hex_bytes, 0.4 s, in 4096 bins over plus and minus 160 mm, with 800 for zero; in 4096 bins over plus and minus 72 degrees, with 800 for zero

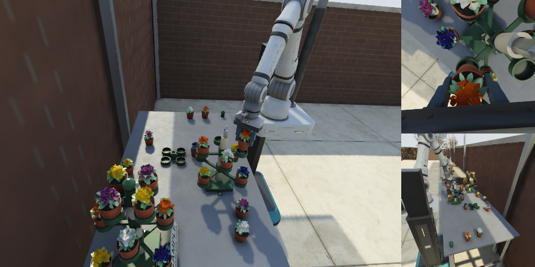R 227 512 735, 0 100 -1, -82 0 57, 54. Base. Camera 1506, 4 55 83, 100 -7 0

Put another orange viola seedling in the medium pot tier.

80F8058458008008008A5800800800
